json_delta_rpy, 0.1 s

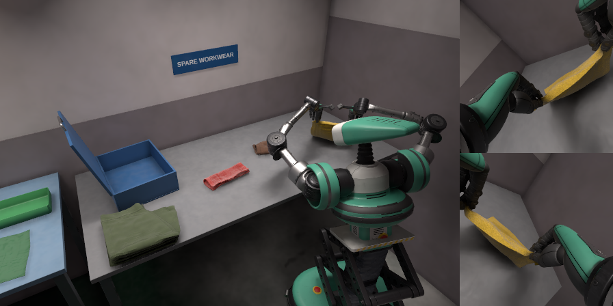R 581 -213 185, 19 -9 -98, 88 -42 21, 0, tips 16 39 125, 22 51 126, 5 51 125, -13 47 122, -27 48 109. L 673 -58 179, 16 -13 -98, -75 63 -21, 0, tips 15 -39 125, 21 -53 127, 3 -53 126, -12 -47 121, -28 -49 109. Base. Camera -775 738 1003, 82 -15 -55, -21 -98 -4

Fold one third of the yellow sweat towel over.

{"right": {"position": {"x": 8.7, "y": 3.5, "z": 11.0}, "rotation": {"roll": 0.0, "pitch": -0.6, "yaw": 1.0}}, "left": {"position": {"x": 5.2, "y": 4.9, "z": 11.4}, "rotation": {"roll": -0.8, "pitch": -0.7, "yaw": 1.1}}}
